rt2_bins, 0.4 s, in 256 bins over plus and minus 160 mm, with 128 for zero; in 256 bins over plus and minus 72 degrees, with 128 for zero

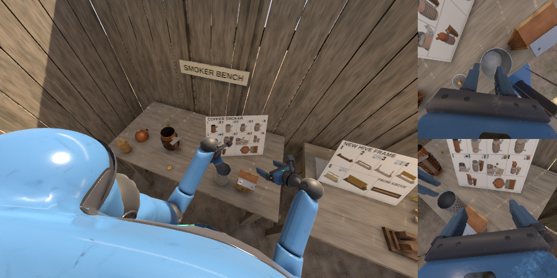R 511 -121 256, 53 55 -64, 72 -70 0, 94. L 472 116 200, 23 -20 -95, -75 -66 -4, 36. Base. Head 23 52. Camera 99 28 904, 57 24 -79, 39 -92 0

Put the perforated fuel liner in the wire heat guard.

0 128 128 128 128 128 128 0 125 108 127 124 129 139 157 128 128 128 128 128
